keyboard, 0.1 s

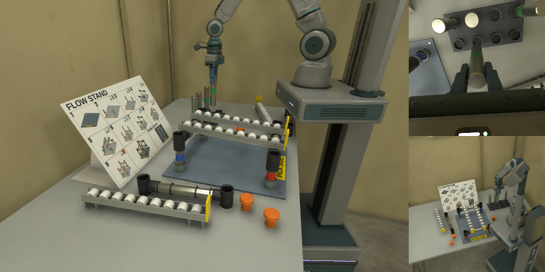R 42 256 1141, -1 100 0, 37 0 93, 27. Base. Camera 1227, 0 43 90, 100 0 0

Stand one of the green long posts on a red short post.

> d12 r6 s24 q3 x10
